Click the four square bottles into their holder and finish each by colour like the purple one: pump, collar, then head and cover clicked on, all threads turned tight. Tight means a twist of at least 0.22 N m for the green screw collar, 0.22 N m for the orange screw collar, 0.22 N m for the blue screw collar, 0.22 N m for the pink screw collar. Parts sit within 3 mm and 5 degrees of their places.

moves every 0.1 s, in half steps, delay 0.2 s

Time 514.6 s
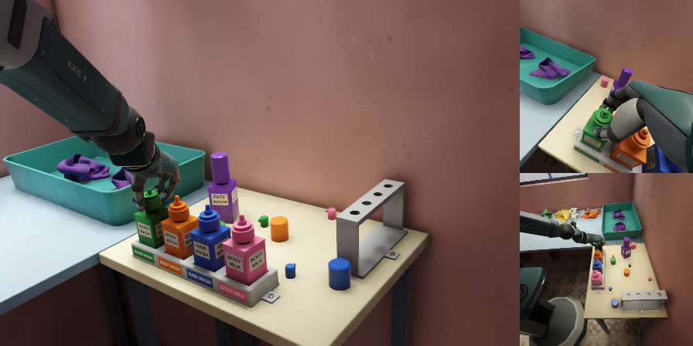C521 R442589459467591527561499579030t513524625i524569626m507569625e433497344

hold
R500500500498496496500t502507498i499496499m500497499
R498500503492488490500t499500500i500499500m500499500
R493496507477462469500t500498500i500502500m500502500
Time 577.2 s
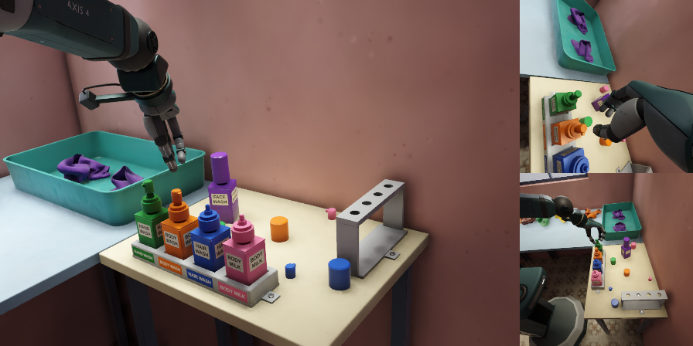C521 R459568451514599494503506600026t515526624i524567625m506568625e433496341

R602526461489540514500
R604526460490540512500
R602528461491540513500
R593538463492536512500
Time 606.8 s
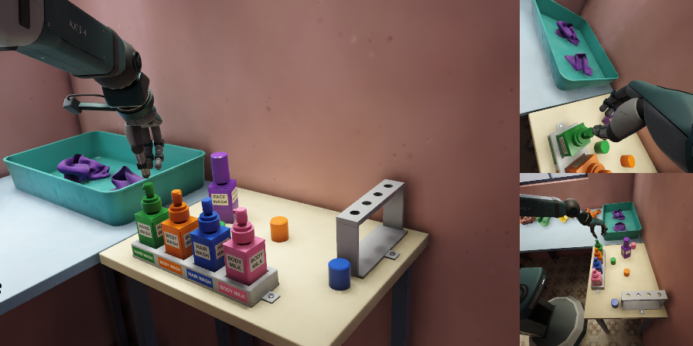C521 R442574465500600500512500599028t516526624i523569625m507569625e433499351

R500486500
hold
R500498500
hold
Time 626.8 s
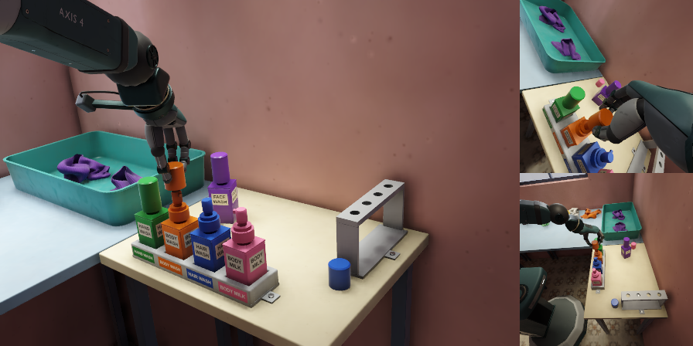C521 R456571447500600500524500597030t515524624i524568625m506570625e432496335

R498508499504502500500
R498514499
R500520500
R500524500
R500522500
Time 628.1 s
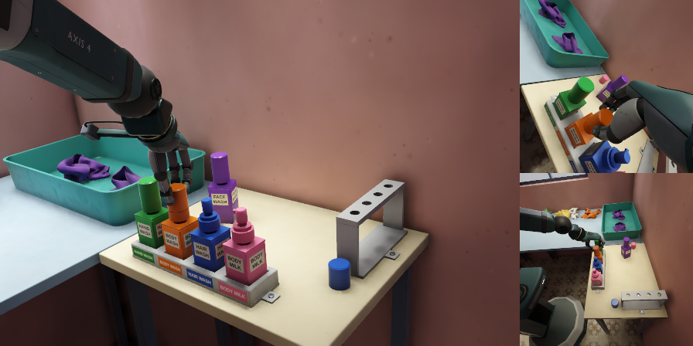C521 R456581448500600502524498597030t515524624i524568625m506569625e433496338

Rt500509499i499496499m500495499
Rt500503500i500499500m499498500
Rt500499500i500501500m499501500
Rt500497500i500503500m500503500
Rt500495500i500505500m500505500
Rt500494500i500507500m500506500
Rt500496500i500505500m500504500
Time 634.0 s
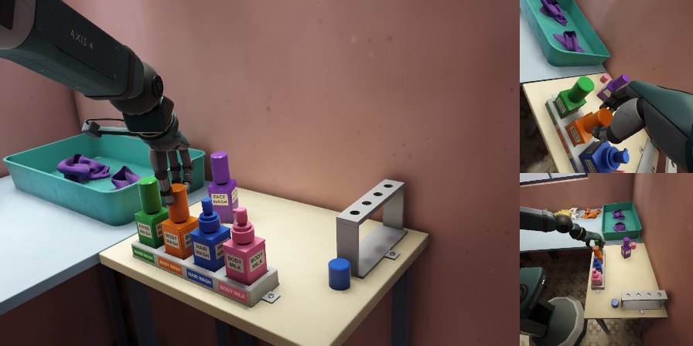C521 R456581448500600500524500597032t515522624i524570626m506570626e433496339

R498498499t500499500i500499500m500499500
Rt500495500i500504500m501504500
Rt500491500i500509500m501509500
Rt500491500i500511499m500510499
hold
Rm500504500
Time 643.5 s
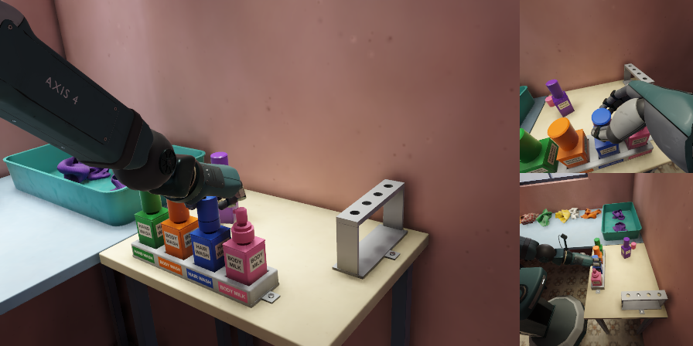C521 R471581435472570565594506534032t516522625i524568625m506570625e429495323

Rt500497500
Rm500502500
R500494500t500501500
R502472501497498498500
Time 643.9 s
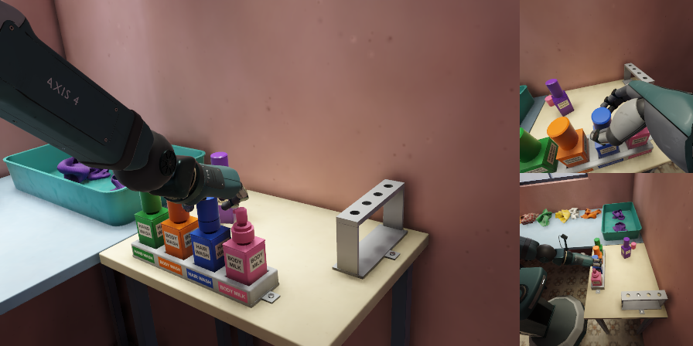C521 R471582435472571565594506534044t515516625i524576625m506576625e429495324

R502448504493492493500
R502446508485482483500
R500456514477472476500
R501474517474468471500
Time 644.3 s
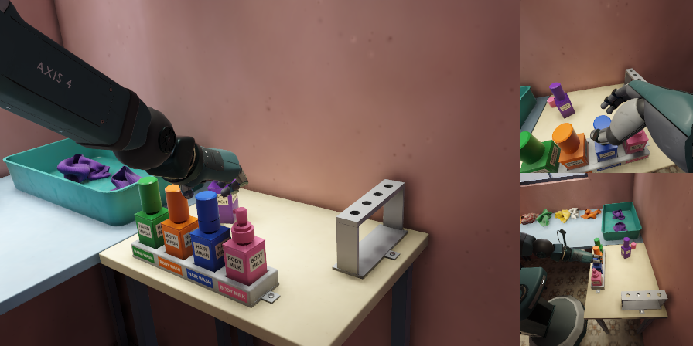C521 R472575436472574561592504538044t515517625i524576625m506576625e428495321

R502486516474466471500
R501494517474466474500
R501496517474464474500
R501498517476462475500
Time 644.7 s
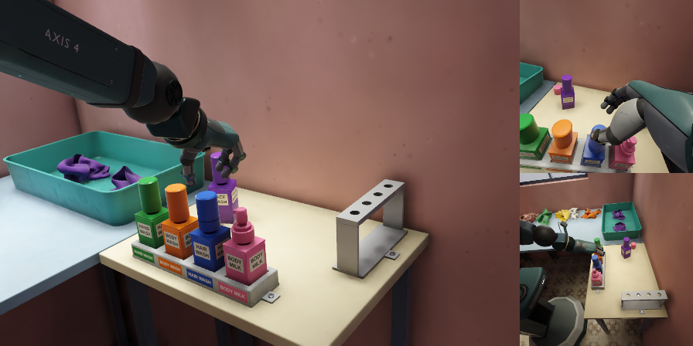C521 R472570438477590538580495560044t515517625i524576625m506576625e429495322

R502498516476462475500
R500502514477462476500
R499504516479462477500
R499510513481466481500
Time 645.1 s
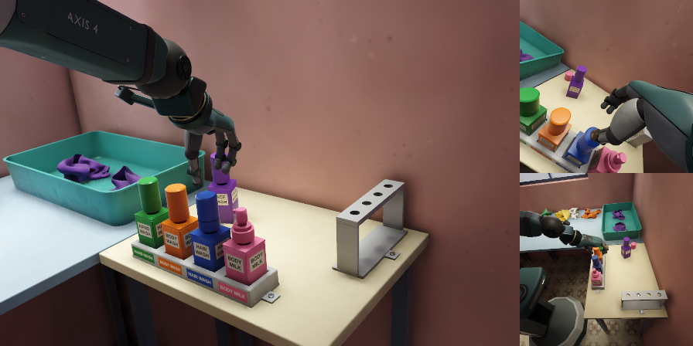C521 R473570441488598515559495581044t515517625i524576625m506576625e432495329

R501518510485472486500
R501518506491484492500
R499516502
R498518499
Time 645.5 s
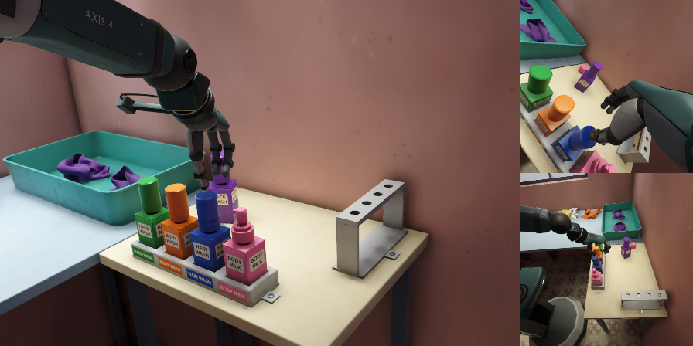C521 R474573443500600500538500592044t515517625i524576625m506576625e434496335

R500522500
R501526498
R501534498
R501534498
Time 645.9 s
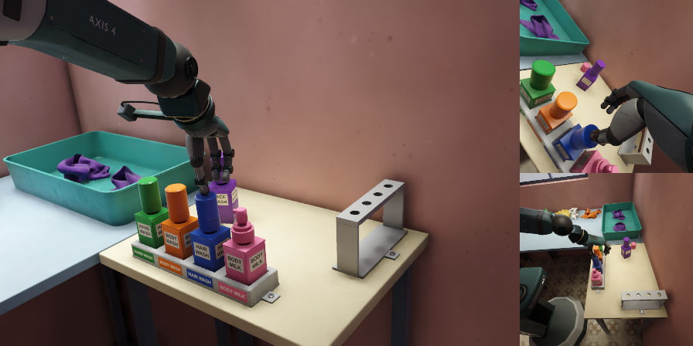C521 R474575443500600500537500593045t515516624i524576625m506576625e435496337

R502532501
R502522501
R502510501
R502496501
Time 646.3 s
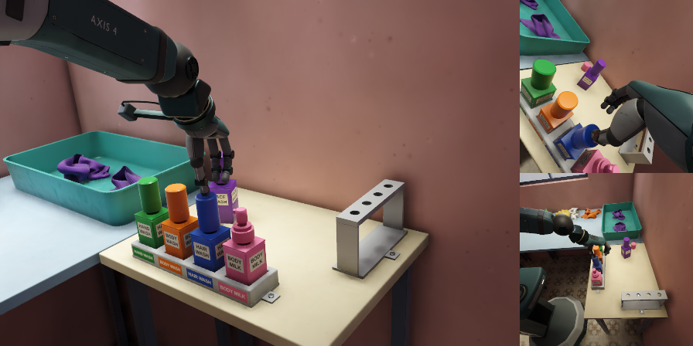C521 R473576443499600498537502593044t514517624i524576625m506576625e435496338

R499482497t501501501
R496468483
R491464470
R489490469t500500499
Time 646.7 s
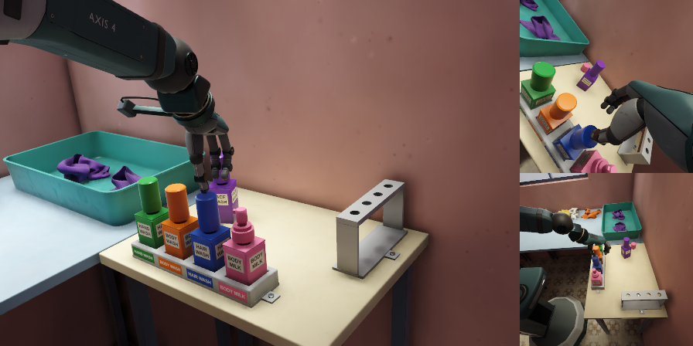C521 R473573442500600499537501593044t515517625i524576625m506576625e435496336

R489522474
R494546484
R498552492
R499540497
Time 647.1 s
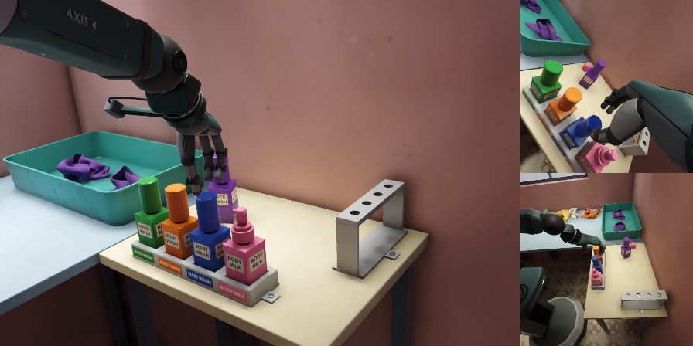C521 R471572437500600500537500593043t515518624i524576625m506576625e432495330

R500524500
R500512500
hold
hold
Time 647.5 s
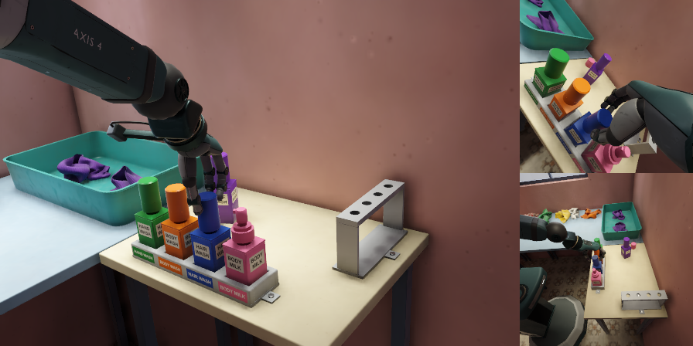C521 R471581436500600500537500593043t515518624i524576625m506576625e433495332

R500500500
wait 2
Rt500504500i500495500m500495500
hold
Rt500504500m500495500
Rt500503500i500496500m500495500
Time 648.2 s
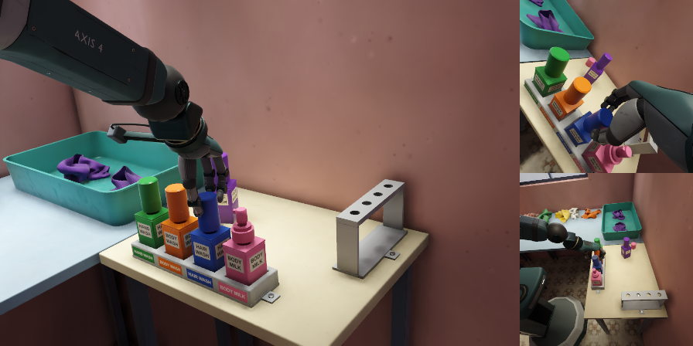C521 R471581436500600500537500593042t515518624i524575625m506575625e433495332

Rt500503500i500496500m500495500
Rt500503500i500496500m500499500
Rt500501500i499500500m500499499
hold
hold
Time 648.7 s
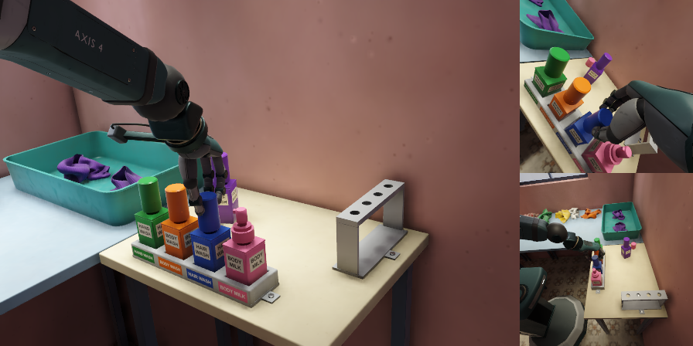C521 R471581436500600500537500593032t515522624i523570625m506570625e433495332

Rt500499500i500499500
hold
Rt500501500
Rt500501500
R500498500
R500496500
R500496500
R501496498
hold
R500498500
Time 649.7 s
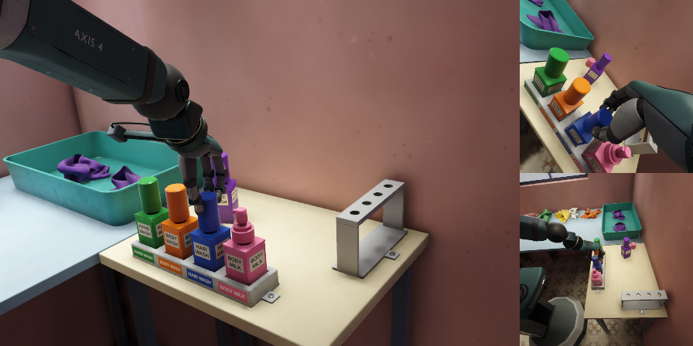C521 R471581436500600500537500593033t515522624i524570626m506570625e433495332

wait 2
Rm500499500
Rt500501500i500501500m500501500
Rt500498500i500502500m500502500
Rt500495500i500505500m500505500
Rt500489500i500511500m500510500
Rt500492500m500509500
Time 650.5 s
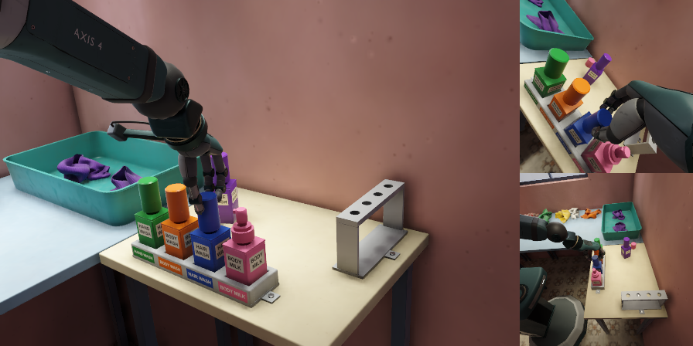C521 R471581436500600500537500593034t515522624i524571626m506571625e433495332

hold
hold
hold
hold
R500484500
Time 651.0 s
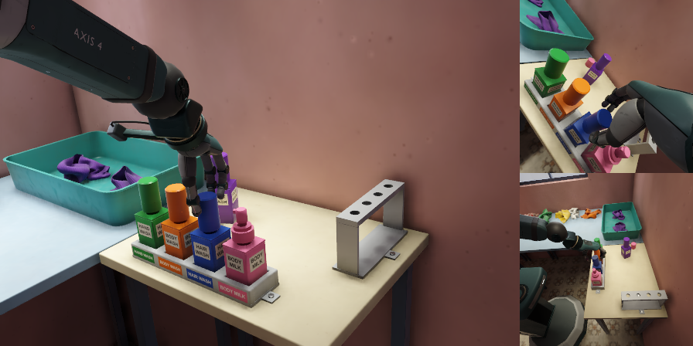C521 R471581436500600500537500593053t515513624i524581626m506581625e433495332

R499456502
R494434513501496498500
R489424528500490496500
R482442550497482493500
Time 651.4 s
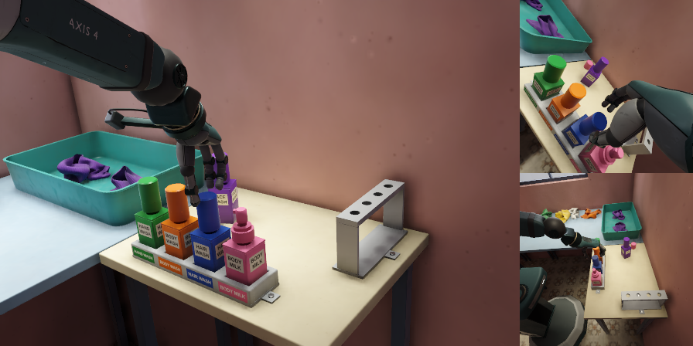C521 R470574436500600500537500593054t515512624i524582626m506581625e432495330

R474474574497474491500
R467504588496472488500
R465526591498470489500
R464536589498472489500
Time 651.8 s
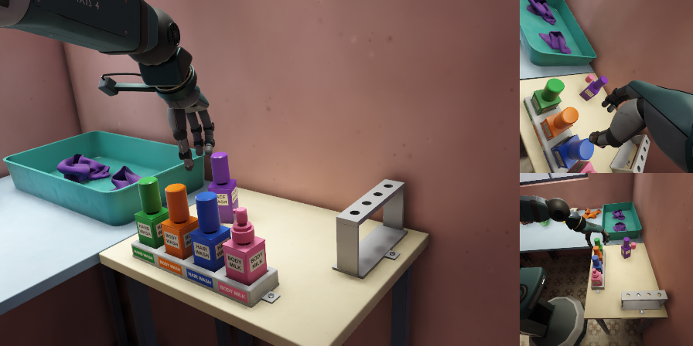C521 R467564447505600499525500597054t515512624i524582626m506581625e434496336

R464540589498472489500
R464540589499474487500
R464542589500474488500
R464542589500474488500
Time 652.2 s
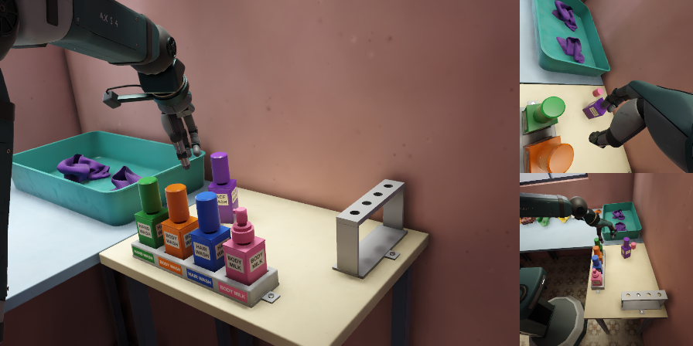C521 R460572468515599498501502600054t515512624i524582626m506581625e436500354

R464540589500474488500
R469540589500476488500
R472540591500478488500
R489540591500480488500
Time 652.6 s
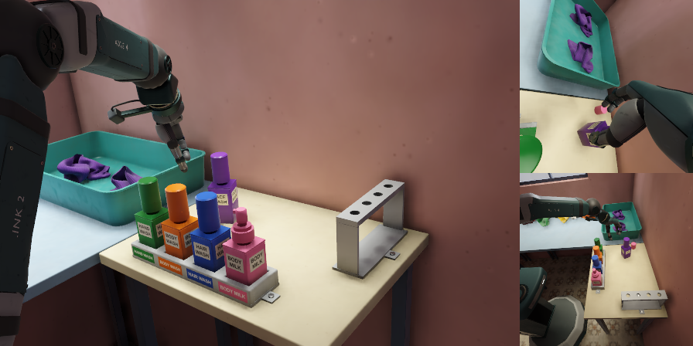C521 R453581488524597500482504598054t515512624i524582626m506581625e437510372

R515540588500484488500
R543538580499490490500
R564538567501496491500
R563546550502500494500
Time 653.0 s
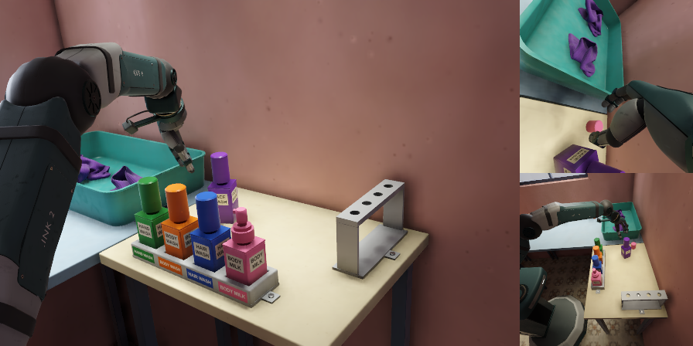C521 R454589507532595503469508595054t515512624i524582626m506581625e437526390

R548554533
R527552520502500497500
R513534509
R506516502
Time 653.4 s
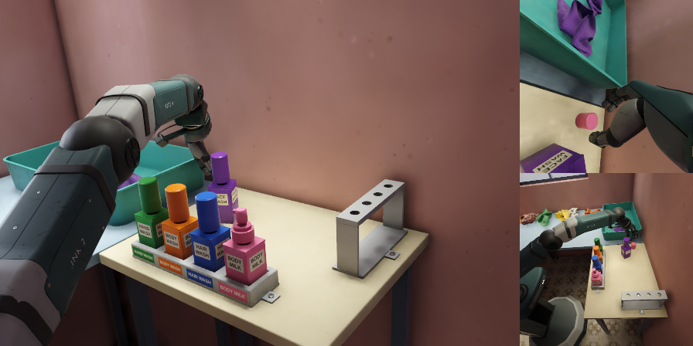C521 R464598517536593502469509595054t515512624i524582626m506581625e443547402

R503508499500500500500
R500504500
hold
hold
